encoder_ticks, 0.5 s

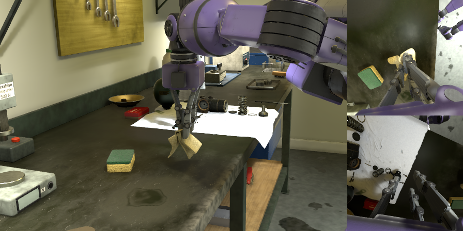R joints -36 103 93 111 111 -106 62, 430 -399 161, 0 0 -100, 50 87 0, 35. L joints 141 38 -84 88 -71 88 -42, 552 -126 97, 0 0 -100, -85 52 0, 5. Torso joints 323. Camera 842 808 383, -26 -93 -25, -96 28 -3
1634,3222,3105,3308,3308,846,2755,35,3648,2477,1089,3051,1244,3049,1576,5,323

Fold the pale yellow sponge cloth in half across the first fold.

1633,3222,3103,3308,3308,847,2755,35,3612,2524,1103,3029,1324,3008,1692,7,323
